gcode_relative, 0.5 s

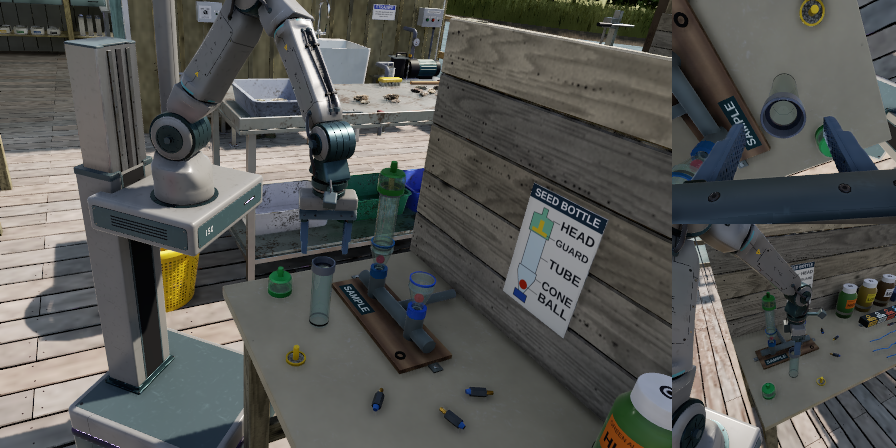R 486 -132 196, 1 0 -100, -90 -43 -1, 72. Camera 760 -965 701, -26 85 -46, 94 33 8

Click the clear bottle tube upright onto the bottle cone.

G91 G1 X0.5 Y1.4 Z-33.0
